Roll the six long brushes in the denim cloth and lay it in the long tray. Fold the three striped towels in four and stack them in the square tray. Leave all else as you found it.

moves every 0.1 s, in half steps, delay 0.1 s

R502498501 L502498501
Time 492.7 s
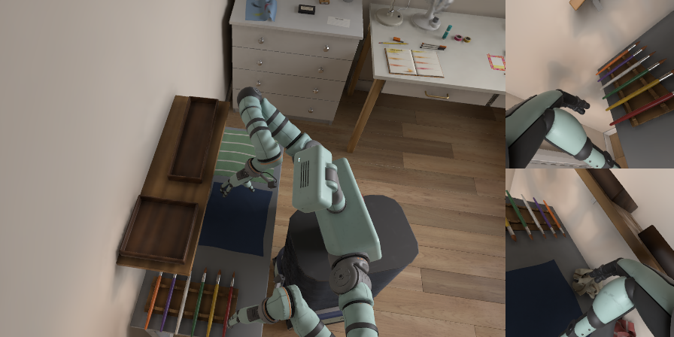C556 R498776413500600500402500482081t513490603i518589604m503590605e507743490 L507784310500600500598500519081t513510603i518411604m503410605e583758265

B496501495
B484505483
B470510466
L516490500 B458514452
B450517444
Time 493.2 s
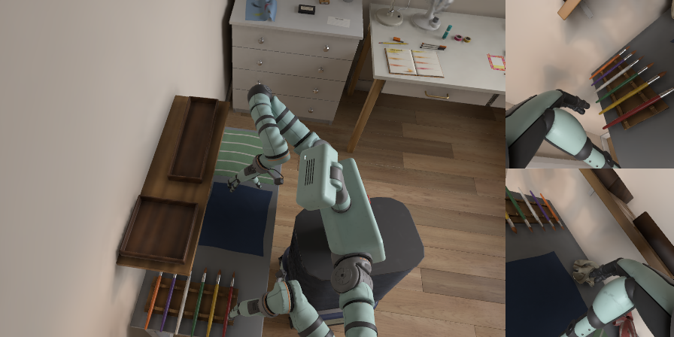C556 R507776419501600500401501489081t513490603i518589604m503590605e519742494 L509784317501600500599499511081t513510603i518411604m503410605e583758266

B447519441
B449518442
B456516449
R496500500 B467512462
B481506478
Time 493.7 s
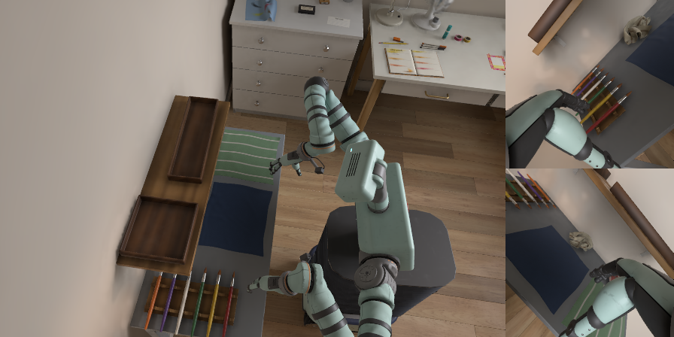C556 R542775434500600500400500509081t513490603i518589604m503590605e568743505 L522783333500600500600500491081t513510603i518411604m503410605e582758269

L496500503
hold
hold
hold
hold
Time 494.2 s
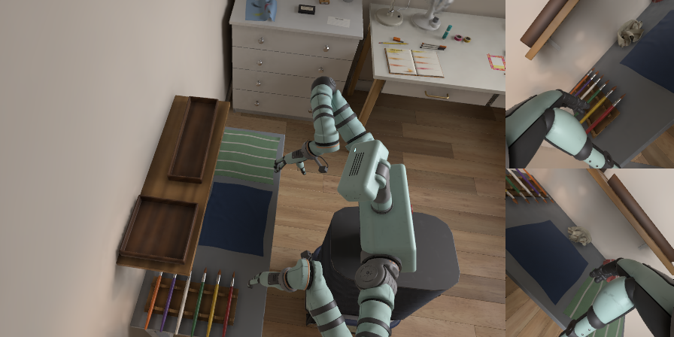C556 R544776435501600500401501512081t513490603i518589604m503590605e577743506 L522784335501600500599499488081t513510603i518411604m503410605e582759269

hold
hold
hold
hold
hold
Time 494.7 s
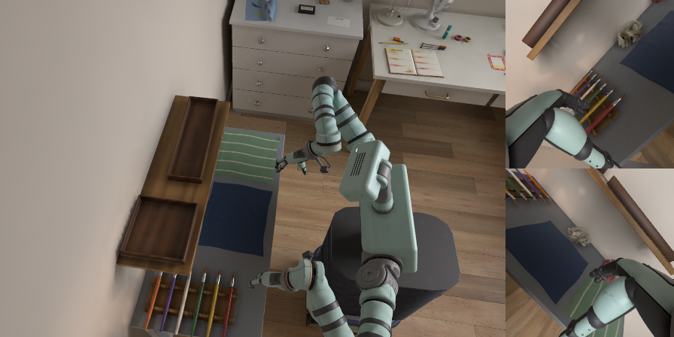C556 R545776435500600500401500512081t513490603i518589604m503590605e577743506 L523784335501600500599500488081t513510603i518411604m503410605e582758269

L495502497501500503500t500495501i500505501m500505500
L485510494501500507500t500490501i500510501m500511500
L473518492500502509500t500489501i500512501m500512500
L462524490500502512500t500487500i500512500m500512500
L457528487501500514500t500488500i500511500m500512500
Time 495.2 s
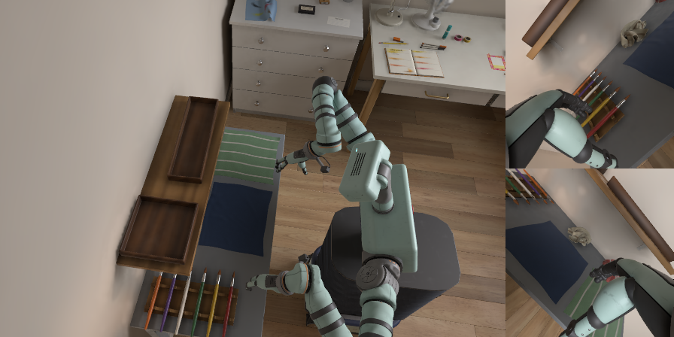C556 R545776435500600500401500512081t513490603i518589604m503590605e577742506 L518787334496600501599504488066t513500605i518422606m504421605e583758269

L455530486503500515500t500489500i500511500m500512500
L454530488503500515500t500487500i500511500m500512500
L454530488501502514500t500488500i500511500m500511500
L456530489501502514500t500490499i500505499m500503499
L457532487501500514500t500501500i500502500m500501500
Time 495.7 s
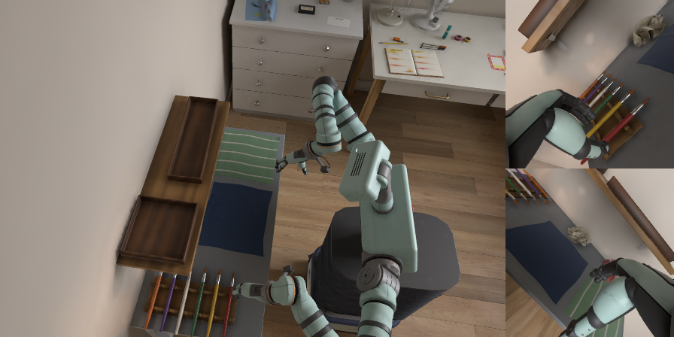C556 R545776435500600500401500512081t513490603i518589604m503590605e577743506 L503797330482598503597519487030t513482605i518439605m504439605e581764268

L460536489501500514500t500498500i500502500m500503500
L464540491500500512500t501489497i500509498m500505499
L472544496t500499500i500502500m500501500
L480546498501500503500t500493498i500505499m500503499
L487536499t499504501i500497501m500500501
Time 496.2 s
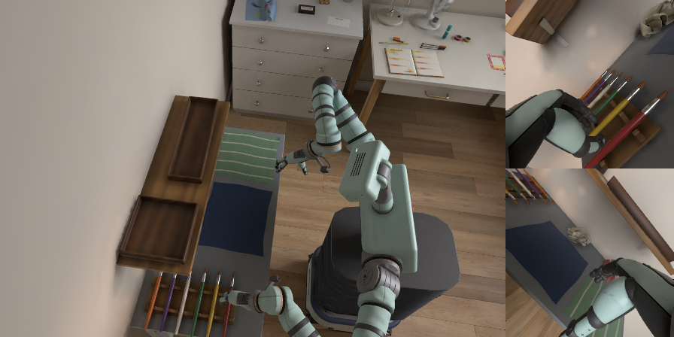C556 R545776435500600500401500512081t513490603i518589604m503590605e577742506 L494808328474597503596526487022t513477603i518444605m504441605e577774268

L494522499
L500510500
L502500501
hold
hold
hold
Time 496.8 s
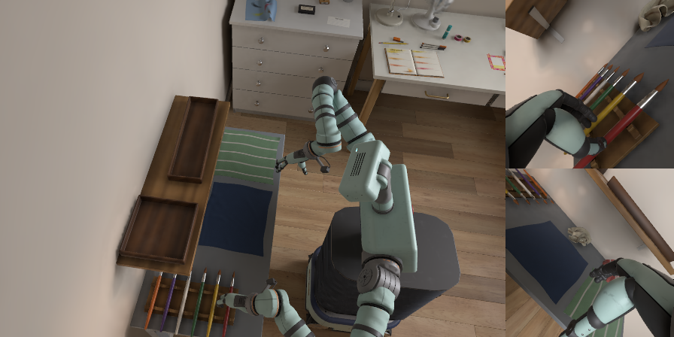C556 R545776435500600500401500512081t513490603i518589604m503590605e577742506 L492813328474596504596526487025t512479604i518442605m504441605e576779268

hold
hold
L504492500
hold
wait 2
L502504501
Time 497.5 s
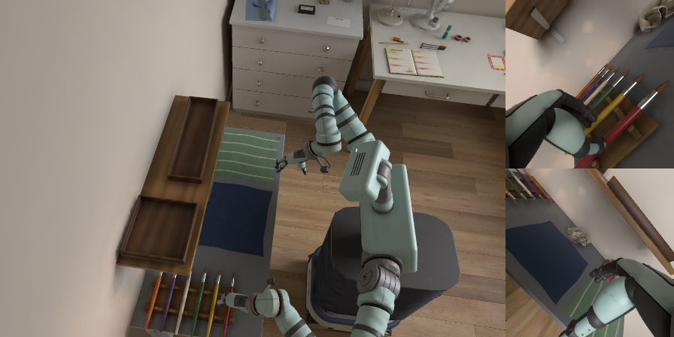C556 R545776435500600500401500512081t513490603i518589604m503590605e577742506 L492812328474596504596526487025t512479604i518442605m504441605e576778268

L503510502
L504516500
L503518499
L502516501
L502514501
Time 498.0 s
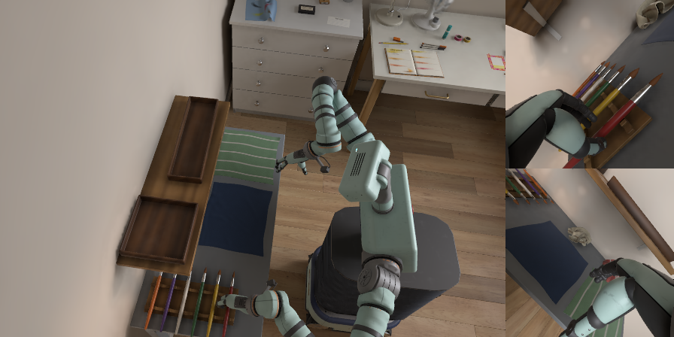C556 R545776435500600500401500512081t513490603i518589604m503590605e577742506 L492817328474596504596526487025t512479604i518442605m504441605e576780268

hold
hold
hold
Lt500496500i500505500m500505500
hold
Lt500496500i500505500m500506500
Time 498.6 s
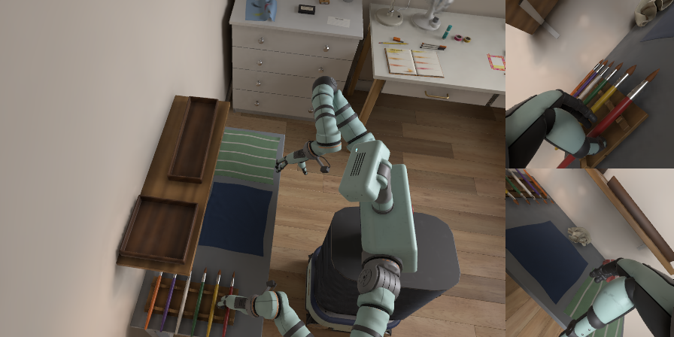C556 R545776435500600500401500512081t513490603i518589604m503590605e577742506 L492818328474596504596526487022t512478604i518444605m504443606e576782268

Lt500496500i500505500m500506500
Li500505500m500506500
Lt500497500i500505500m500506500
Lt500497501i500505500m500506500
Lt500496501i500505500m500504500
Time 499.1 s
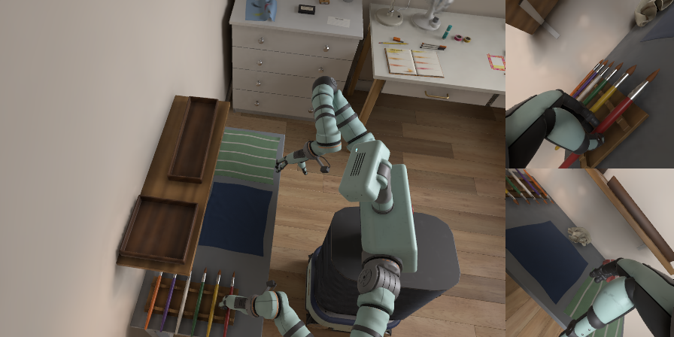C556 R545776435500600500401500512081t513490603i518589604m503590605e577742506 L492818328474596504596526487009t513473604i518451605m504452606e576782268

Lt500499500m500502499
Lt501494498i500504498m500503498
Lt501488495i499507496m500505497
Lt502483493i499509495m500507496
Lm500506497
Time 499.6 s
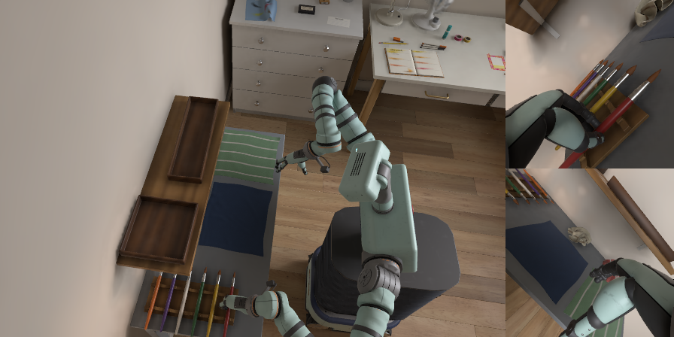C556 R545776435500600500401500512081t513490603i518589604m503590605e577743506 L492818328474596504596526487006t513472604i518454605m503453606e576781268

L503498499i500510497m501507497
hold
Lt501485495m501508497
hold
L502494501
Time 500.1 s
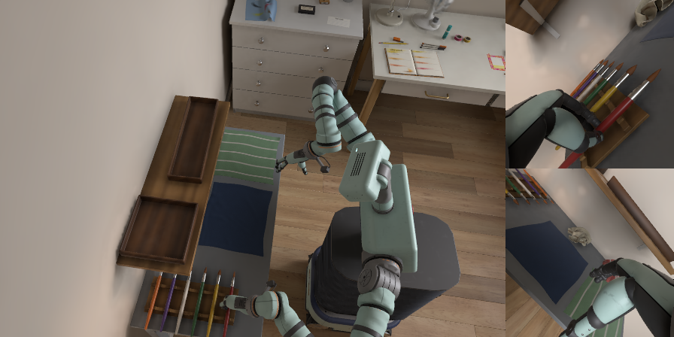C556 R545776435500600500401500512081t513490603i518589604m503590605e577742506 L492818328474596504596526487004t513470604i519454606m504453606e576781268

L502488501
L502478501
L504468500
L504468500
L502474501
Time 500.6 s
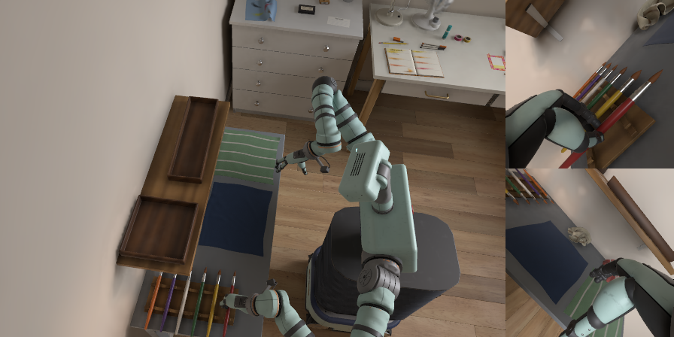C556 R545776435500600500401500512081t513490603i518589604m503590605e577742506 L492814328474596504596526487004t513471604i519455605m504454606e576779268

L502482501
hold
hold
hold
L502494513
L501492528
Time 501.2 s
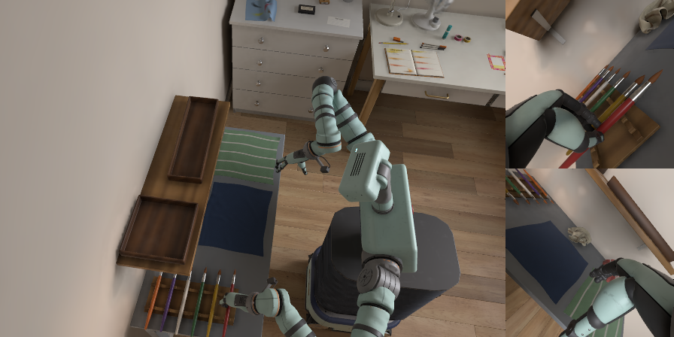C556 R545776435500600500401500512081t513490603i518589604m503590605e577742506 L492811328474596504596526487004t513471604i519455605m504454606e576777268

L501490548
L501488564
L501486581t502484495i498509496m500506497
L502486588
L500488591
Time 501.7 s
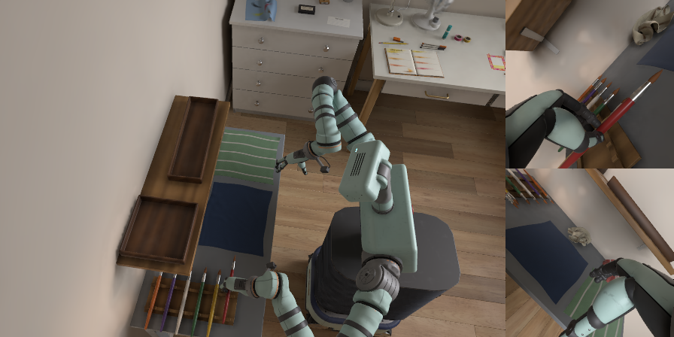C556 R545776435500600500401500512081t513490603i518589604m503590605e577742506 L492809342474597504596526487004t513471604i519455605m504454606e564786275

L500490591
L500492591
L501496590
L501498590
L501498590
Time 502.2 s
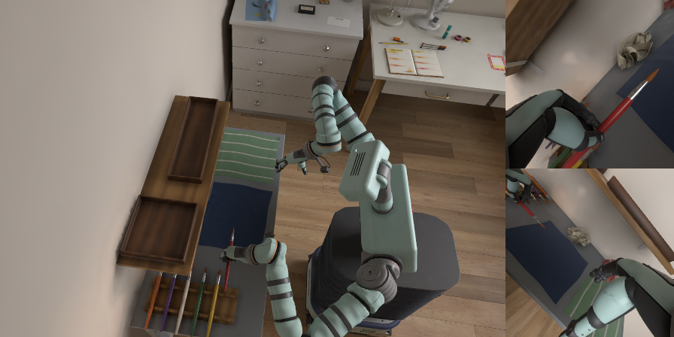C556 R545776435500600500401500512081t513490603i518589604m503590605e577742506 L491808367474597503596526487004t513471605i517454605m504454606e546792294

L501498590
L502498591
L502498591
L501500590
L499504589
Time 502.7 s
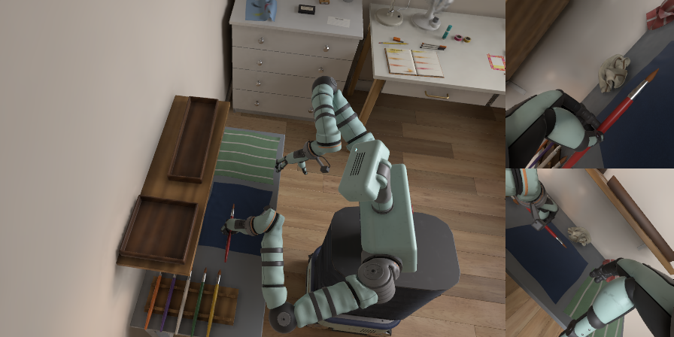C556 R545776435500600500401500512081t513490603i518589604m503590605e577742506 L491808392474597503596526487004t513471605i517454605m504454606e535794317

L500510582
L502528563
L501544539
L500544521
L500530509
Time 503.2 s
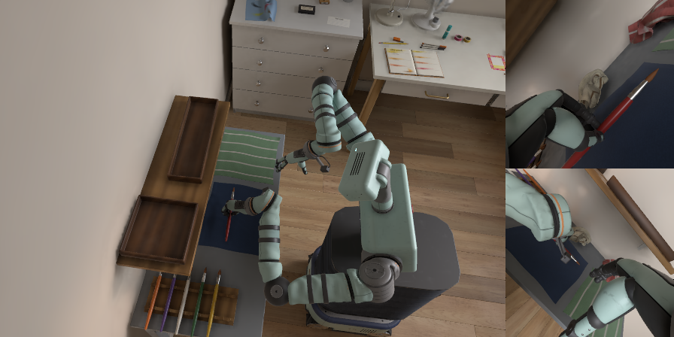C556 R545776435500600500401500512081t513490603i518589604m503590605e577742506 L490815412474597503596526487004t513470605i517454605m504454606e532797335

L502514501
hold
hold
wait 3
L502496497
hold
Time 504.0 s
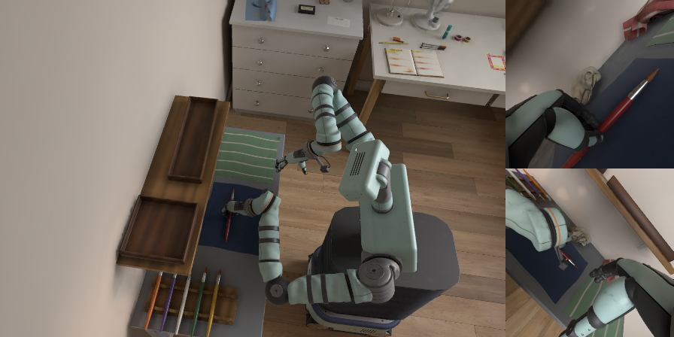C556 R545776435500600500401500512081t513490603i518589604m503590605e577742506 L490820413474596503596526487004t513470605i517454605m504454606e533800336

hold
hold
L501498498500502500500
L501500498500506500500
hold
hold
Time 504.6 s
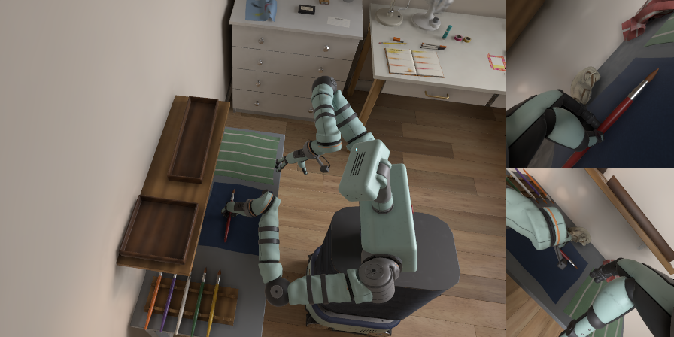C556 R545776435500600500401500512081t513490603i518589604m503590605e577742506 L490820413474597504595526485004t513470605i517454605m504454606e533800335

hold
Lt500492497i500505498m500503498
Lt500501500i500501500m500501500
Li500499500m500499500
Lt500501500i500498500m500498500
Lt500501500i500497500m500497500
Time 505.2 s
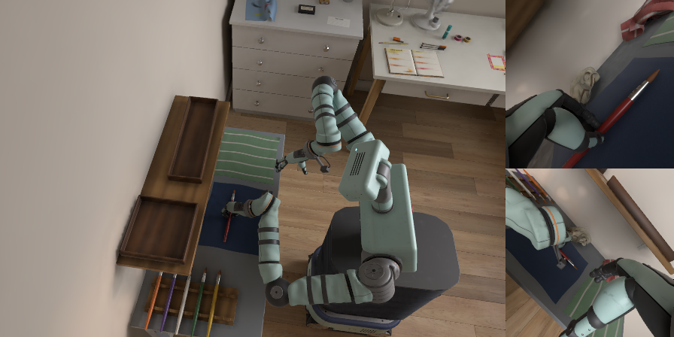C556 R545776435500600500401500512081t513490603i518589604m503590605e577742506 L490820413474597504595526484006t513473605i518454606m504454606e533800335

Lt500502500i500497500m500497500
Lt500508500i500491500m500490500
Lt500507500i500491500m500490500
Lt500505500i500492500
hold
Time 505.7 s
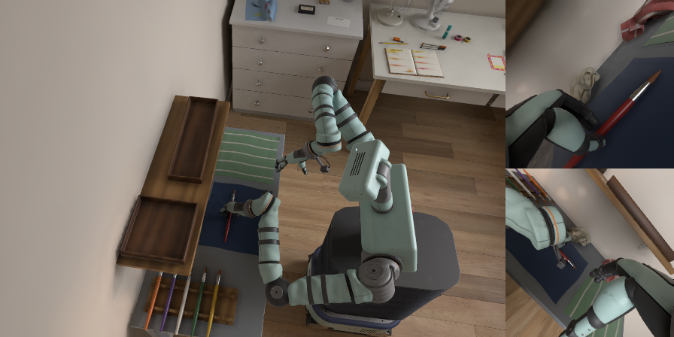C556 R545776435500600500401500512081t513490603i518589604m503590605e577742506 L490820413474597504595526484020t513478605i518446605m504445606e533800335

hold
hold
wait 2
L504486497
L505472496500498500500
L504456489500496500500e494476499
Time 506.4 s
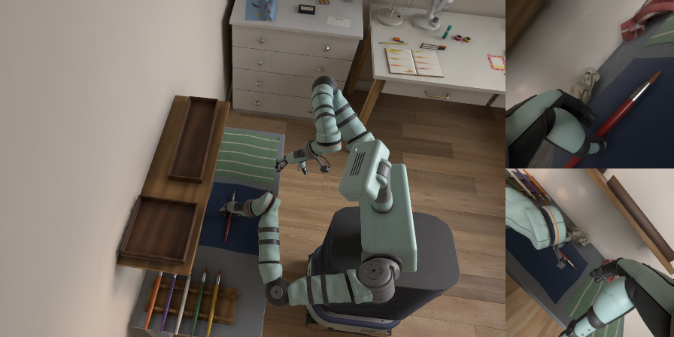C556 R545776435500600500401500512081t513490603i518589604m503590605e577742506 L490819413474597504595526484026t513480605i518442605m504441606e533800335

L504448480500496500500e494472490
L500456454e499480465
L495470426
L492486411
L491492408
